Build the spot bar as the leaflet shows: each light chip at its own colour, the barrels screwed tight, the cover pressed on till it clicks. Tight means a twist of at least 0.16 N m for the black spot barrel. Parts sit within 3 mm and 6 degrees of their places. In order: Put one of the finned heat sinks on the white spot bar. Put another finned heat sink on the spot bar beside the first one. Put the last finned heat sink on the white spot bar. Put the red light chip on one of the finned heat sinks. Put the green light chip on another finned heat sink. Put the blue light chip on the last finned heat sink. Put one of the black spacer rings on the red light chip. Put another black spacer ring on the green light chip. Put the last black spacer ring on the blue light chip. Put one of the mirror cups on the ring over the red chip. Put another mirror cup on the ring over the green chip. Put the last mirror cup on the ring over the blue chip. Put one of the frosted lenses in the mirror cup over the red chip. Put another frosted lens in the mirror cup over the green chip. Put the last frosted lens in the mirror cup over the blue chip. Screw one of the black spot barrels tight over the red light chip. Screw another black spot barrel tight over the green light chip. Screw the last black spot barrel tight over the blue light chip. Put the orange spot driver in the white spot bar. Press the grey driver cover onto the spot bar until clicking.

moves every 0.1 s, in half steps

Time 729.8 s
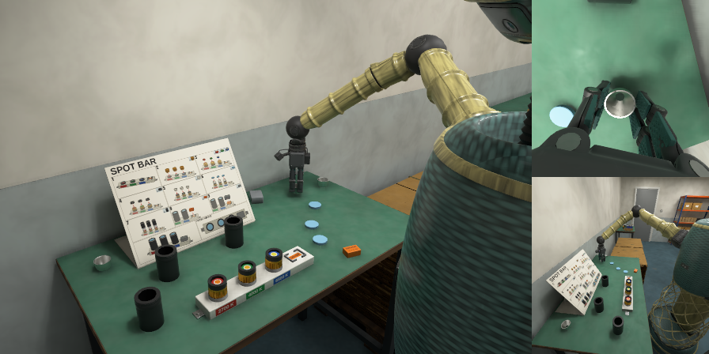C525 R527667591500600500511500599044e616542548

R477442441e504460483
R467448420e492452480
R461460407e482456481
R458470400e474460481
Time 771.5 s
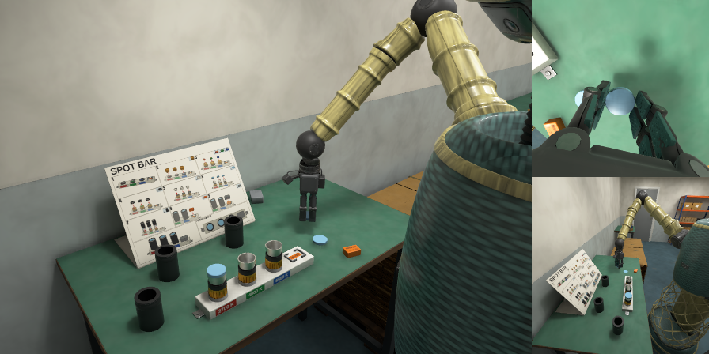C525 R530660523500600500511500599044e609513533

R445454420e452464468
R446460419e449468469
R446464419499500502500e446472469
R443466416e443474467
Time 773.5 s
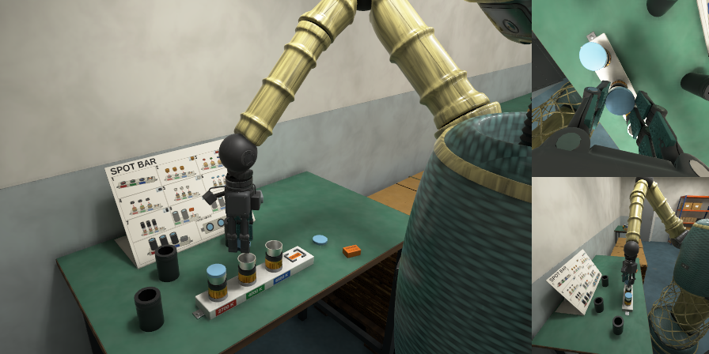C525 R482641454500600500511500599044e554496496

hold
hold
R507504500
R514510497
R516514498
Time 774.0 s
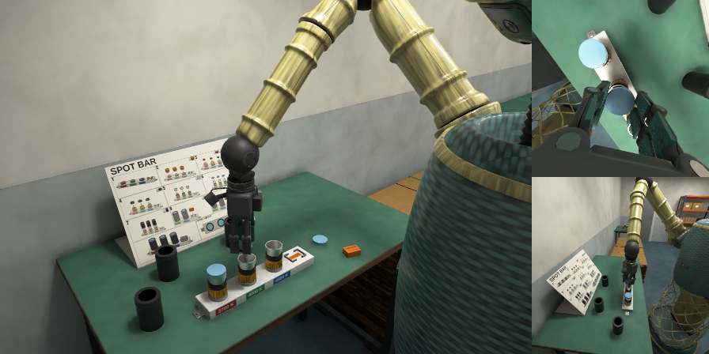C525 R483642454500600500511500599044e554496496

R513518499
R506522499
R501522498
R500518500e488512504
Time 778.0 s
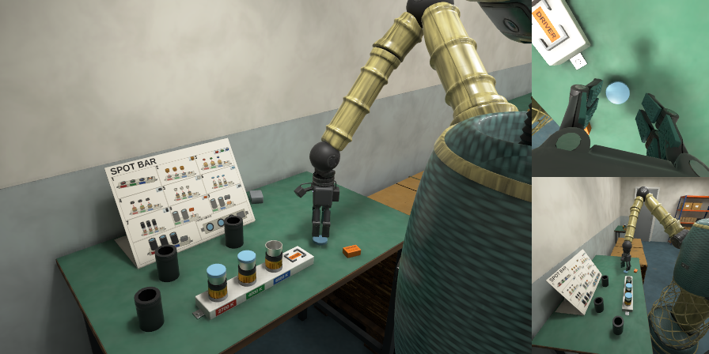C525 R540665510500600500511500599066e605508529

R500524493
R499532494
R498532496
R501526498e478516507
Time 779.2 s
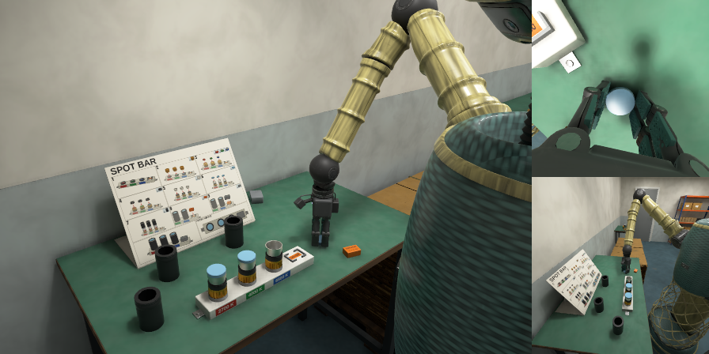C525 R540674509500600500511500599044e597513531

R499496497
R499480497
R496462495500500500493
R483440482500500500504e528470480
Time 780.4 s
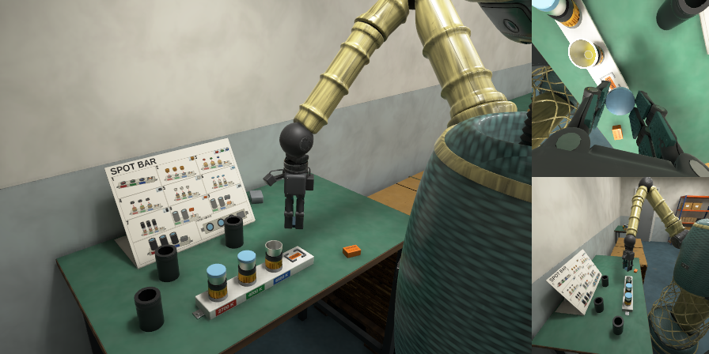C525 R518644486500600501511499599044e590496515

R431464430e446486466
R440480439e443492470
R449496450e444500475
R466510468
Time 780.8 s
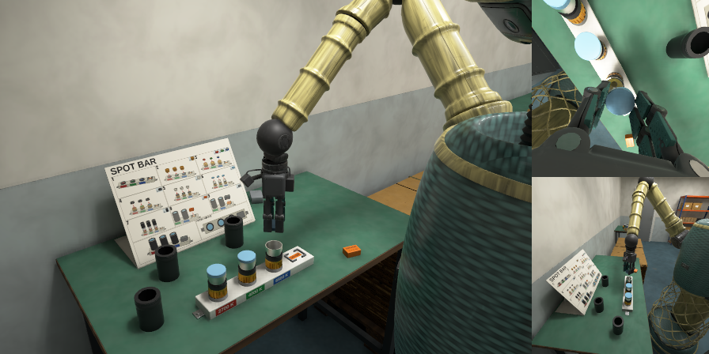C525 R502638471501600501511499599044e577494507

R484520485
R494516494
R498508499
hold
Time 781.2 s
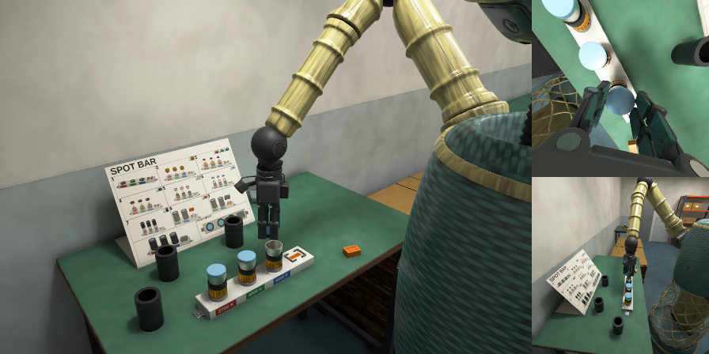C525 R500641469500600500511500599044e572495506

hold
R507504500
R514510497
R514516497
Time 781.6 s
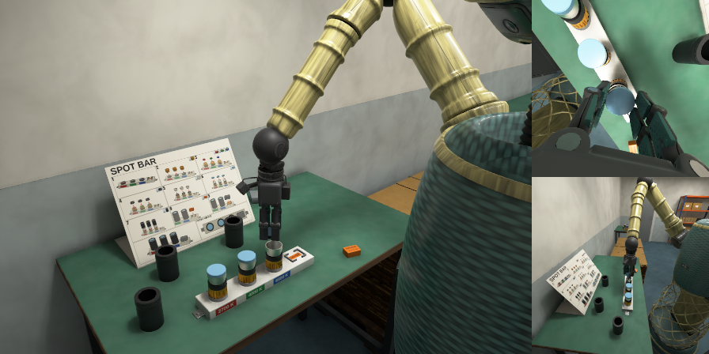C525 R502642468500600500511500599044e572494506

R511520498
R506522499
R501520498
R501518498
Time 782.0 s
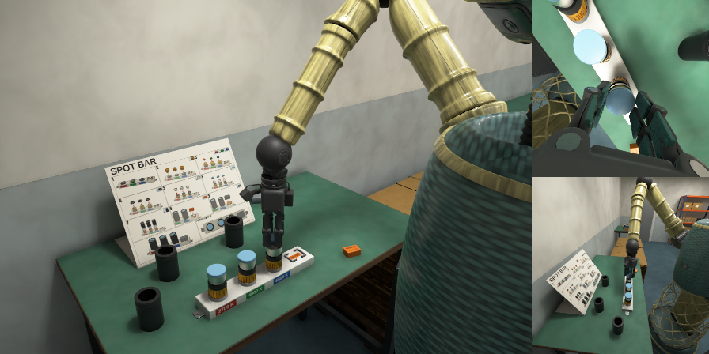C525 R503647468500600500511500599044e568495505

R501516498e488508504
R500514500e489510505
R500514500
hold
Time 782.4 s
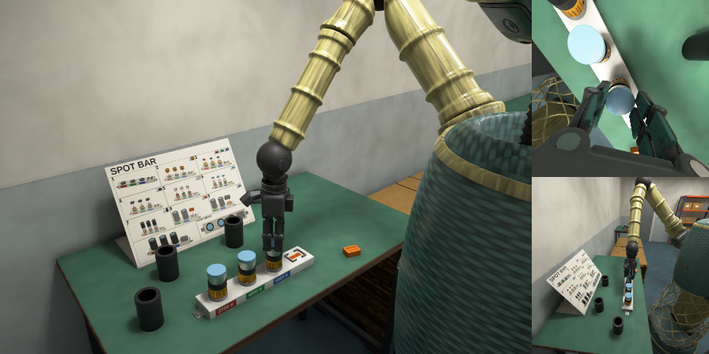C525 R503650468500600500511500599044e565497505

hold
R500502500
hold
R500502500500500500514
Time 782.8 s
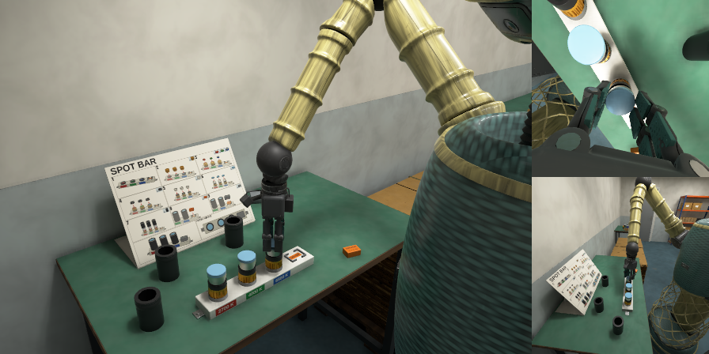C525 R503650468500600500511500599044e565497505

hold
hold
hold
R500496500500500500520
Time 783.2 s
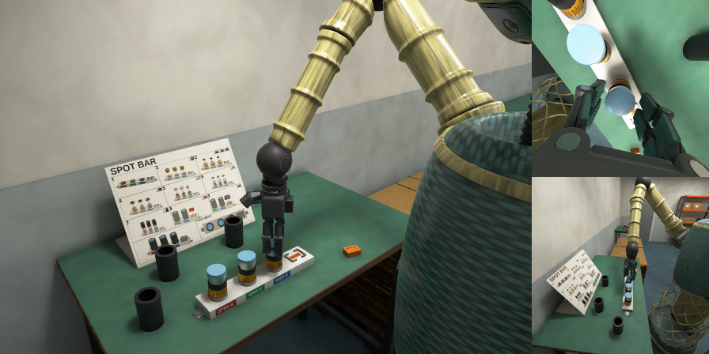C525 R503650468500600500511500599058e565497505

R498482499500496500500
R493466500500488500500
R474456500500468500500
R451456498500448500500e516526537
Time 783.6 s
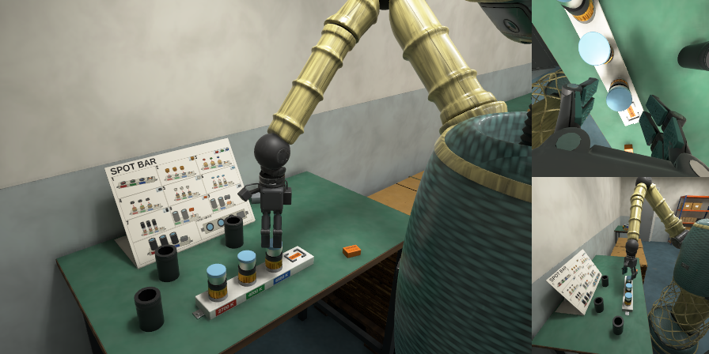C525 R500644468500600500498500600078e570497508

R426468499501434498500e490544541
R405478499501424498500e466554537
R396486498500420500500e451560530
R398492497500420500500e447560522
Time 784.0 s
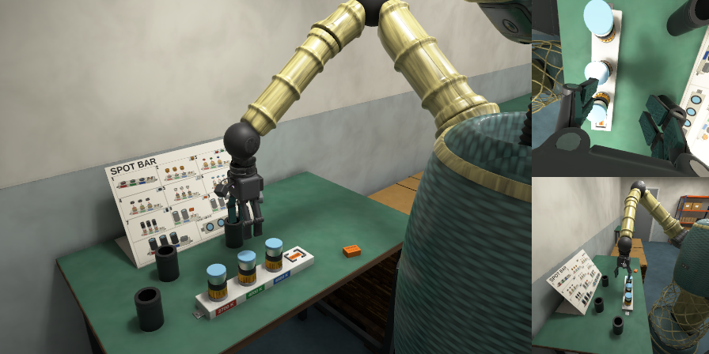C525 R484638468500600500452500588078e564508515

R396496498500418500500e441562516
R392500496500418500500e436562510
R394504497500418500500e435562505
R394506497499418502500e435564500
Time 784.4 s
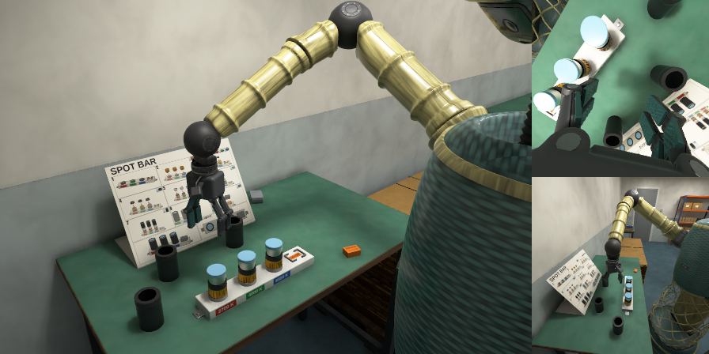C525 R458637468501600500407501536078e550522518

R396512498499418502500e434566495
R400518499501420503500e436564489
R411528496501428503500e440564486
R430534497502438501500e448560487
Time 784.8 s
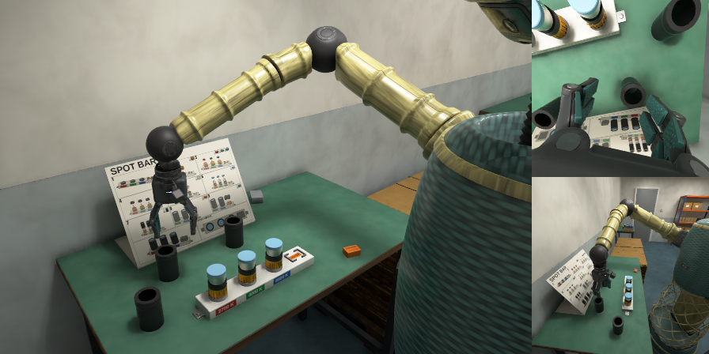C525 R437641468501600499403501477078e536537516

R455534499502452501500
R478530500501470503500
R492518497501486503500
hold
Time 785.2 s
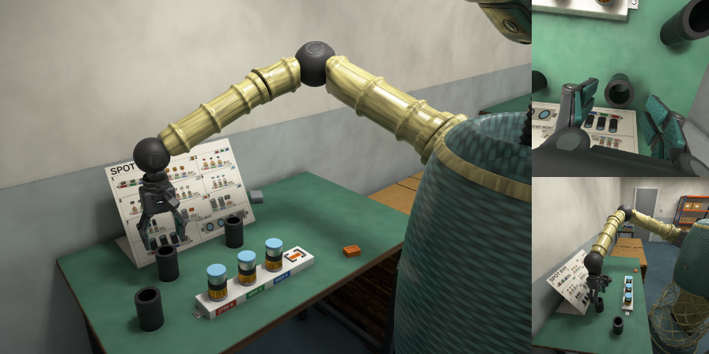C525 R430647468501600500412501453078e530544515

hold
R500500500500500500500
hold
hold
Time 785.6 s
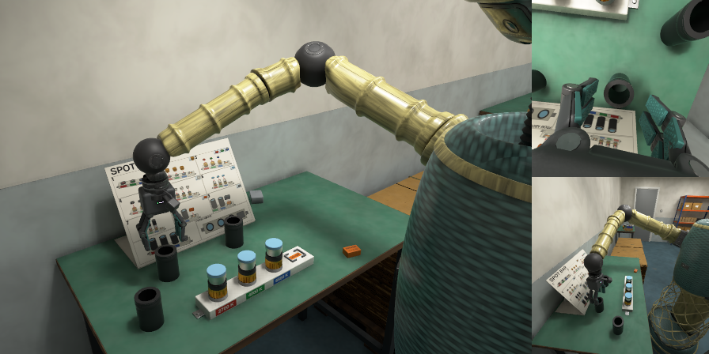C525 R430647468501600500412501453078e530544515

R502516501
R503534502
R503546502
R500546500e492526504
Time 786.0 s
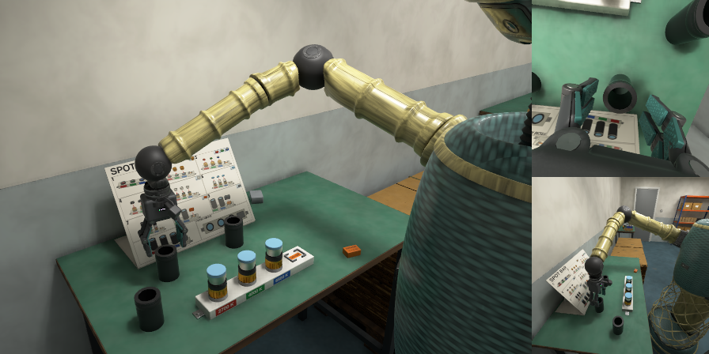C525 R430652468501600500412501453078e529546515

R501538498
R500524500499500502472
R500512500
hold
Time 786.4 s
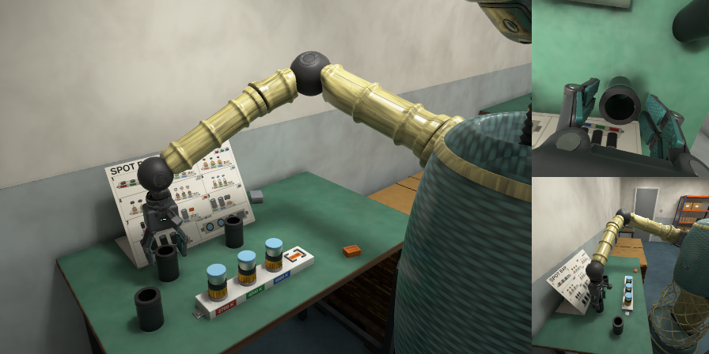C525 R430660469500600500412500453067e528550515

R501500498
hold
hold
R500496500500498500493
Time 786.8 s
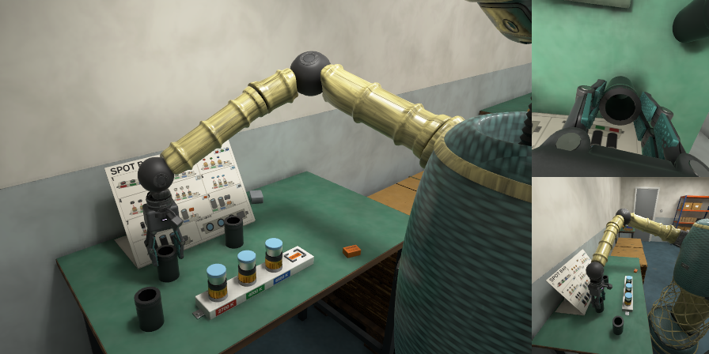C525 R430660468500600500412500453056e528550515

R500482500500496500504
R501462498500488500500
R509434494500466500500e521474509
R522412488500444500500e531468515
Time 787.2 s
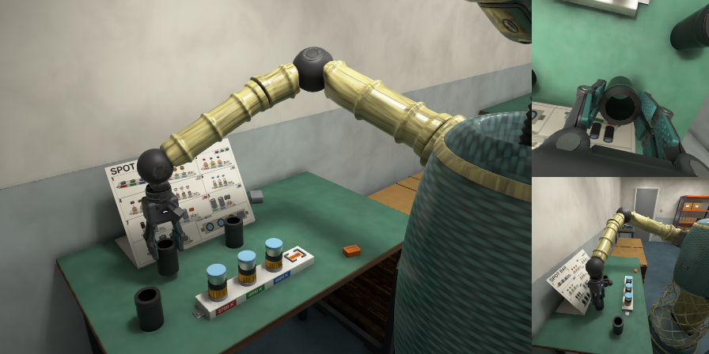C525 R431652468500600499419500441056e530546516

R539410480501434498500e540464519
R555420472501432498500e543468522
R568430463501430498500e548470525
R577440460498430499500e548474525
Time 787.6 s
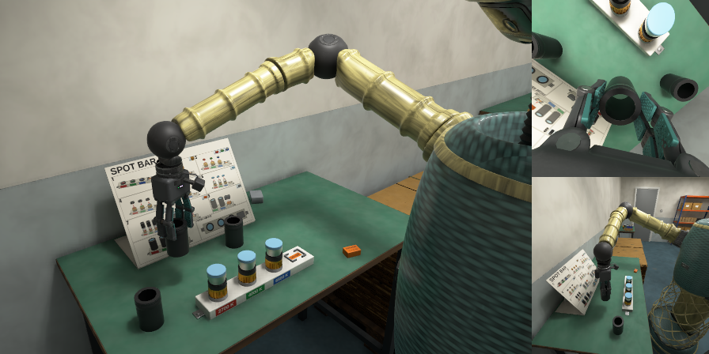C525 R440635463499600500453500412056e540539521

R584450457499428497500e548478525
R585456455499430497500e543482522
R587462452499430497500e541490522
R586470454499430497500e538494523
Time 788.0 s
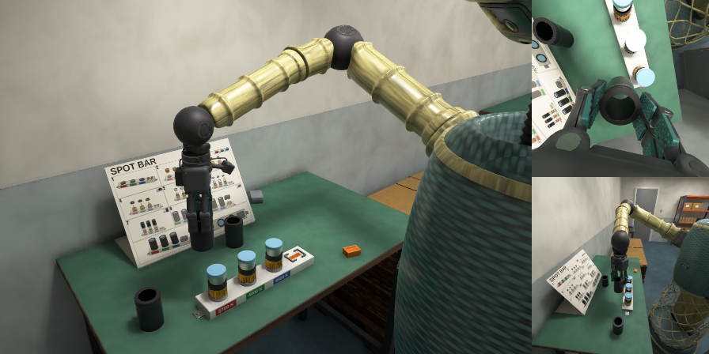C525 R461624452499600500512500401056e550535526

R579490461499438497500e527502518
R564510468499448497500e516510515
R539524478499462497500e502518511
R515526488498476499500
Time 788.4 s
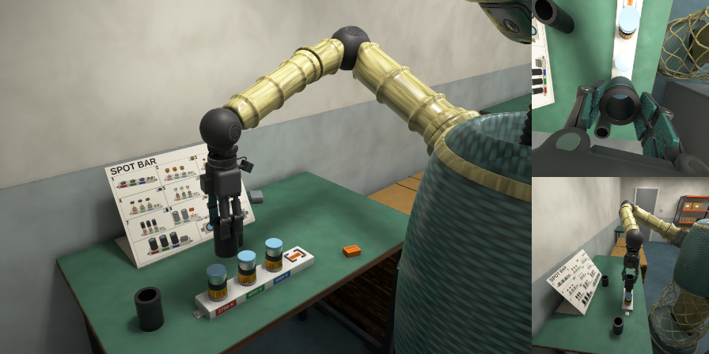C525 R475624446500600500550500413056e554536529

R505518496498488499500
R503508499500496500500
hold
hold
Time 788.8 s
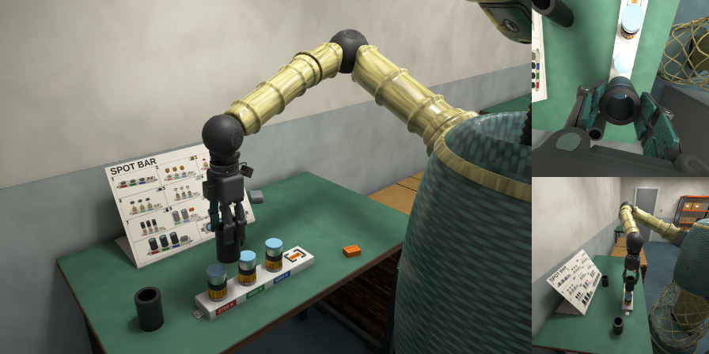C525 R475627445500600500555500416056e554538530

hold
R493500493
R483502486
R476504482
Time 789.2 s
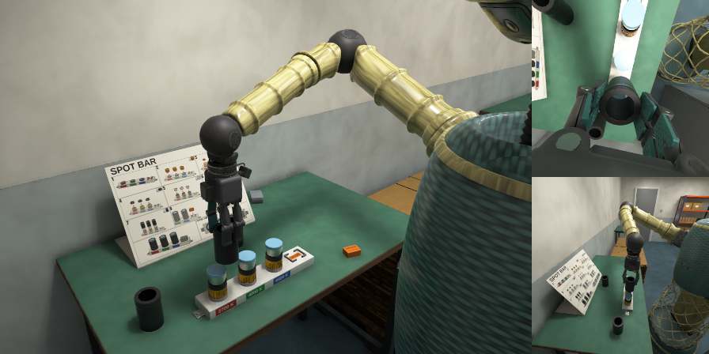C525 R474627444500600500555500416056e552538529

R472506481
R477508485
R484510487
R493510493
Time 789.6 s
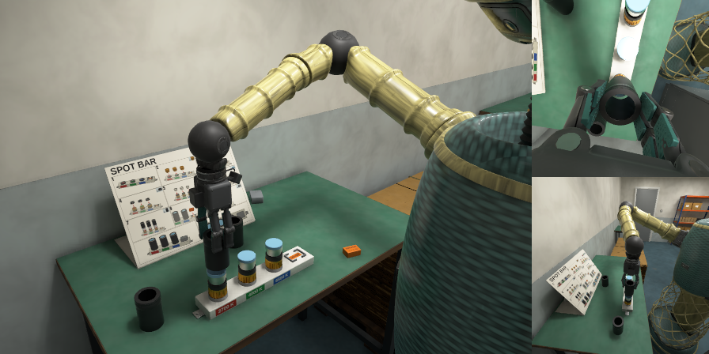C525 R469629441500600500555500416056e546538525

R497512498502498501500e493510500
R500512500
R500510500500500500500
R501512498
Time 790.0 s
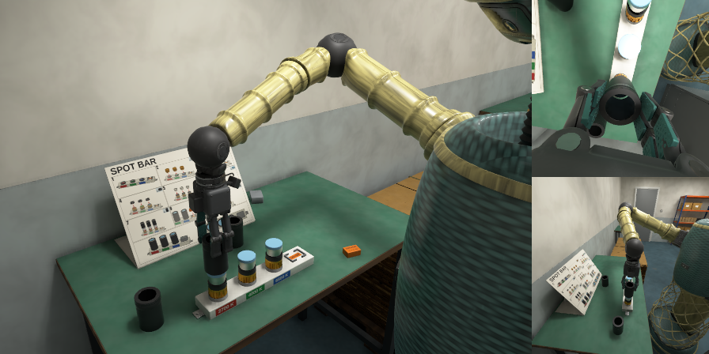C525 R468632440500600501555500417056e545540525

R501516498
R500522500
R500528500
R500536500
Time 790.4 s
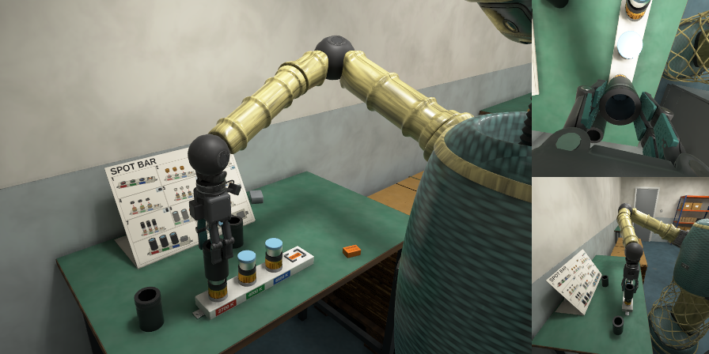C525 R468636440500600500555500417056e544542525

R501540498e489524502
R501542498e489526505
R500540500e489522502
R500532500
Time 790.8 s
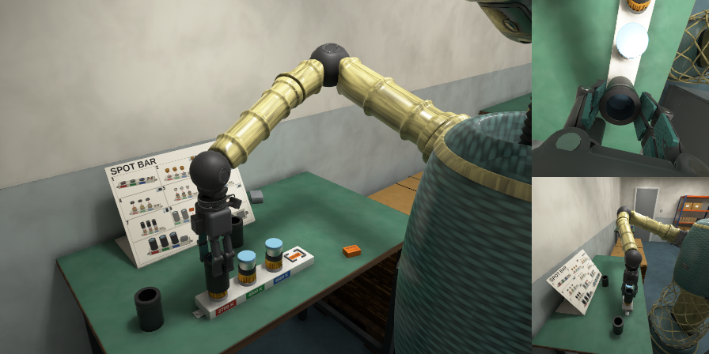C525 R468646440500600500555500417056e541547525

R501528498
R500520500
R500514500500504500500
R500506500500528500500e498500499
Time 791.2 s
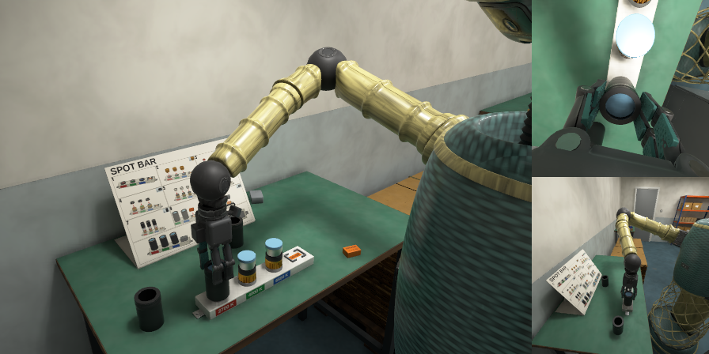C525 R468651441500600500554500416056e540549525

R501504498500558500500
R503504499500582500500e498486492
R503504499500594500500
R503504499500600500500e496480488
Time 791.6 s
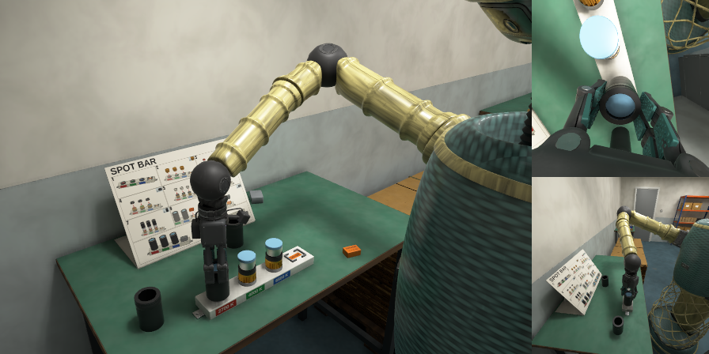C525 R468651440500600500500500400055e540545524

R503504499500602500500
R503504499500602500500e497478486
R503502499500602500500
R503502499500604500500e497476483
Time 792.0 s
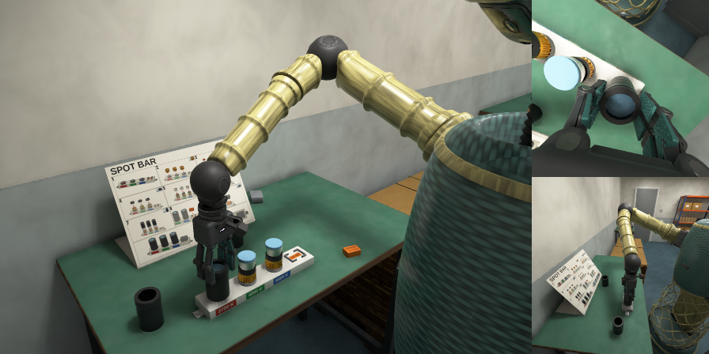C525 R468651440500600500430500428055e539539520

R503502499500604500500
R503502499500602500500e498472482
R503502499500602500500
R503502499500604500500e497468479
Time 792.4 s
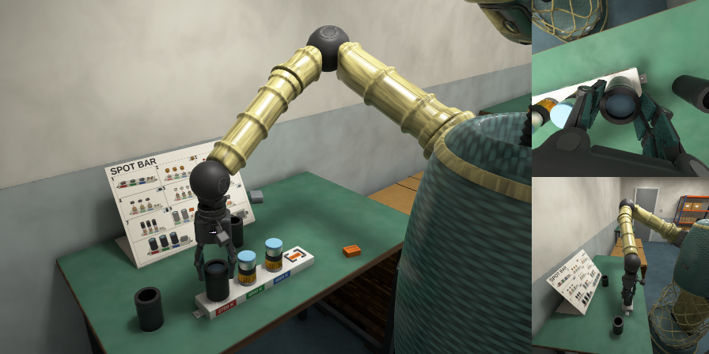C525 R468651440501600500400501499055e538533516

R503502499500604500500
R503502499500602500500e496464473
R504502498500604500500e495464471
R504502498500608500500e495460463
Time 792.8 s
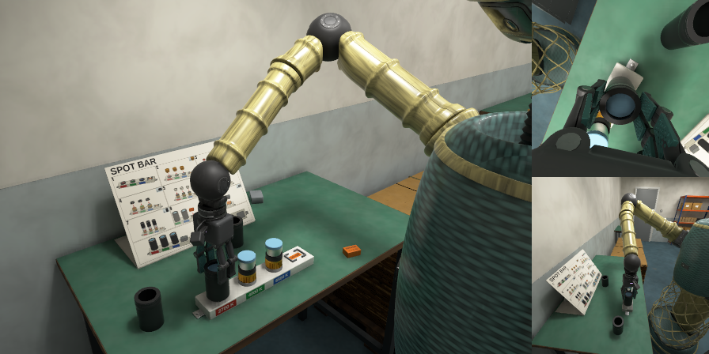C525 R468651440500600499428501570055e538526511

R504502498500608500500e494456458
R504502498500606500500e493454452
R504502498501608498500e490452446
R502500497501612498500e489450440
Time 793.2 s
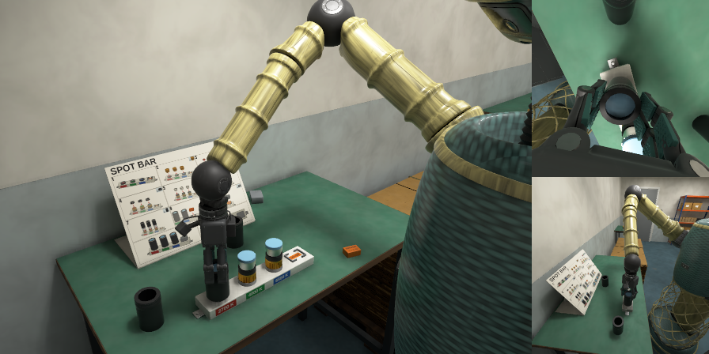C525 R468651440499600499492501600055e537516501

R502500497500614500500
R502500497500612500500e489448426
R502500497500614500500
R502500497500614500500e489454416
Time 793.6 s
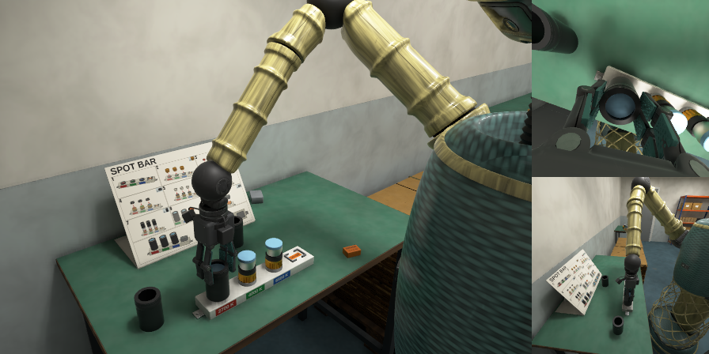C525 R468652440499600499578501563055e535504486

R502500497501612498500
R501498498500612500500
R501498498500612500500e491466408
R501498498500614500500
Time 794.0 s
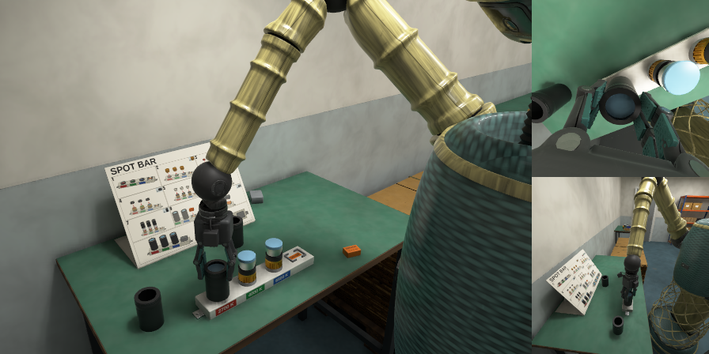C525 R468652440499600500598501483055e532496467

R501498498500614500500e490476407
R501498498501612498500
R501498498501600498500
R501498498501580498500e493490413
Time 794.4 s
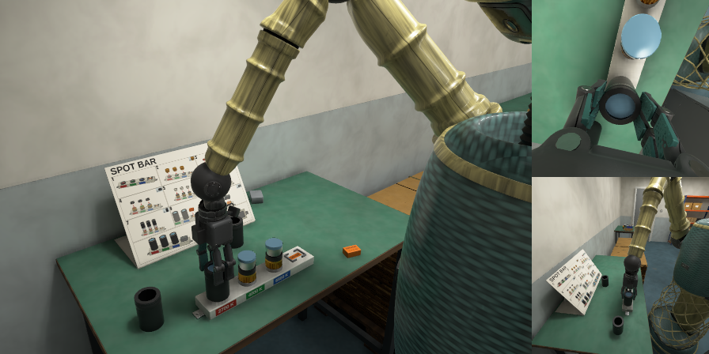C525 R468652440500600500553500415055e530492448

R501498498502552501500
R501498498502522501500
hold
hold
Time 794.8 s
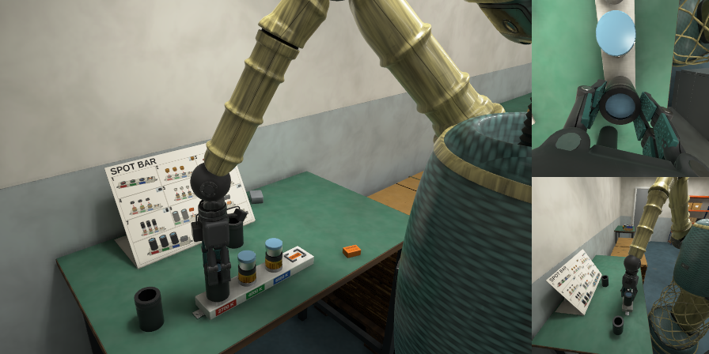C525 R468652441500600500531500405055e530491441

R501498498503498499511
hold
hold
hold
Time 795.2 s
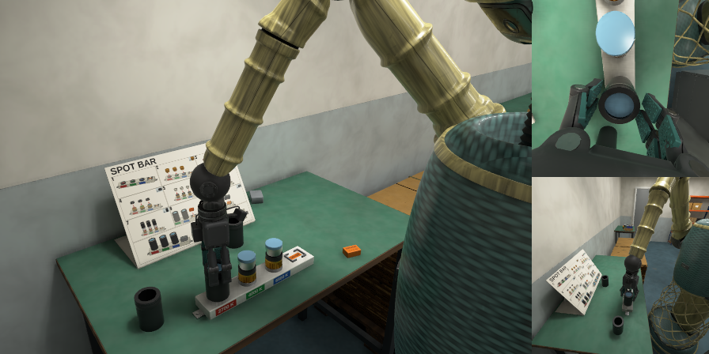C525 R468652440500600501532501405066e530491440

R500500500500494500500
R500500500500468500500
R500500500500440500500e503504550
R502500501500414500500
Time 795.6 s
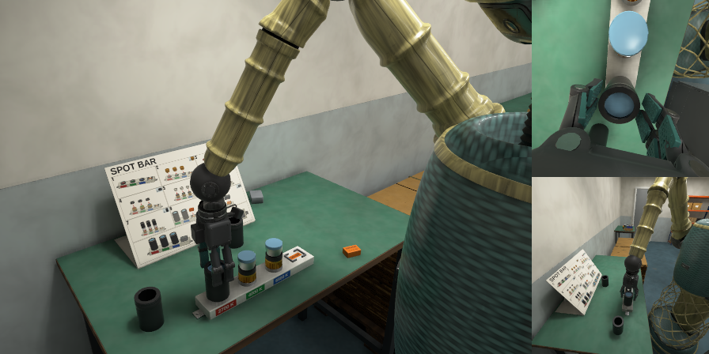C525 R468652440500600501554501416066e530491445

R499500502498396499500
R500500500500390500500e508518589
R500500500500388500500
R500500500500388500500e510528590
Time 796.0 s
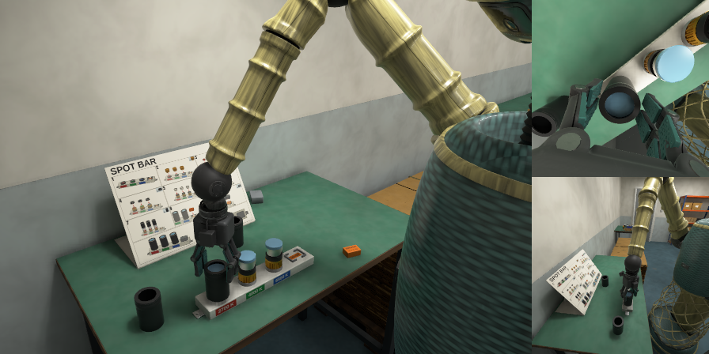C525 R468652440499600500596501472066e532495463

R500500500501390498500
R500500500501390498500e508540589
R498500499500388500500
R500502500500388500500e509548588
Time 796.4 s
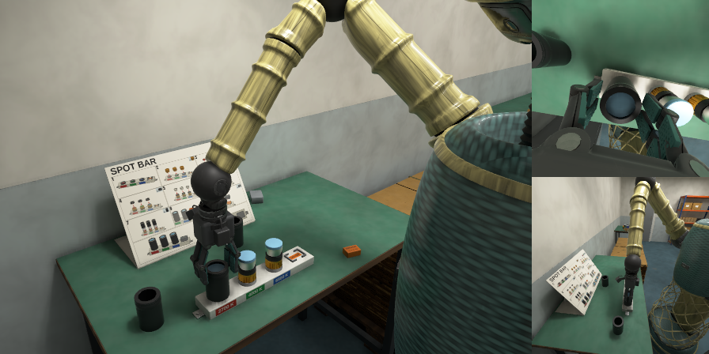C525 R468651440499600500577501564066e534503483

R503502499500390500500
R501500498500388500500e510554576
R500500500501390498500
R500500500501392498500e506552559
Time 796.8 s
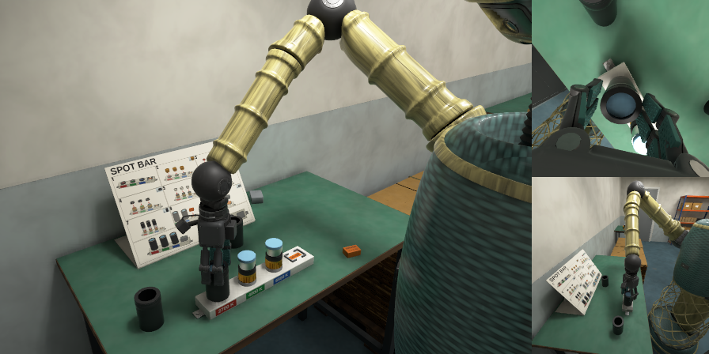C525 R468652440500600500503500600066e536514499

R501500498500392500500
R500502500500394500500e504548548
R500502500500394500500
R500500500500396500500e505542537
